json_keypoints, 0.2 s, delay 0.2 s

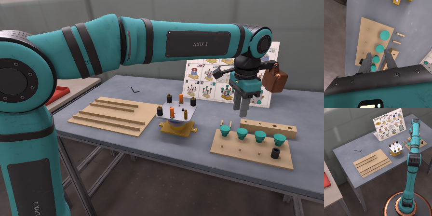R 651 -318 957, 0 1 -100, 73 69 1, 36. Camera 60 -453 1315, 68 53 -51, 58 -81 -8
{"arm": {"points": [651.1, -319.6, 1077.1, 631.1, -337.2, 956.8, 671.5, -299.0, 957.4]}}

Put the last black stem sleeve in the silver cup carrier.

{"arm": {"points": [632.3, -437.8, 1037.7, 612.3, -456.6, 917.6, 652.6, -418.4, 917.8]}}
